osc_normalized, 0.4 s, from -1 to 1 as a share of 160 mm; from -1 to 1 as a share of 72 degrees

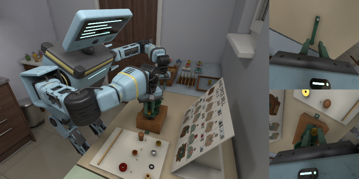R 509 -65 124, 0 4 -100, -77 -64 -3, 23. L 472 320 59, 0 0 -100, -94 -34 0, 30. Base. Camera 704 -645 577, -37 80 -48, 91 41 -3

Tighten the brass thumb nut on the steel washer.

[-0.004, 0.004, -0.002, 0.001, 0.017, -0.347, 0.30, 0.000, 0.000, 0.000, 0.000, 0.000, 0.000, 0.45, 0.000, 0.000, 0.000]
